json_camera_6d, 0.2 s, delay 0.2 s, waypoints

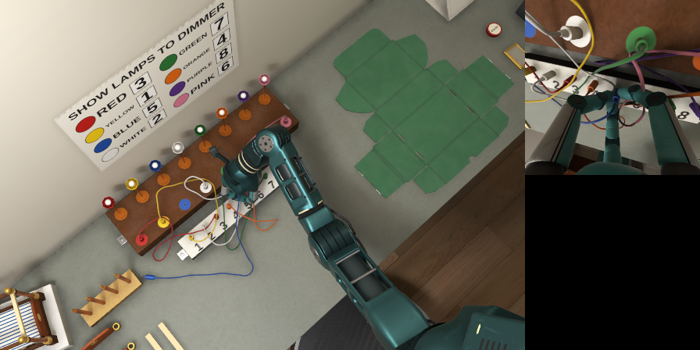R -56 54 1420, -6 49 87, 94 -27 21, 4, tips 0 -6 151, 16 9 151, -5 3 151. Base. Camera 2211, 0 -30 -96
{"arm": {"position": [-0.056, 0.054, 1.420], "rotation": [-0.335, -0.831, 0.443, 0.940, -0.266, 0.213], "gripper": 0.004, "thumb": [0.000, -0.006, 0.151], "index": [0.016, 0.009, 0.151], "middle": [-0.005, 0.003, 0.151]}, "base": [0.000, 0.000, 0.000]}

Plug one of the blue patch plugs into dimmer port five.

{"arm": {"position": [-0.056, 0.057, 1.427], "rotation": [-0.336, -0.829, 0.447, 0.940, -0.265, 0.213], "gripper": 0.036, "thumb": [0.000, 0.023, 0.129], "index": [-0.020, -0.012, 0.120], "middle": [0.029, -0.017, 0.116]}, "base": [0.000, 0.000, 0.000]}
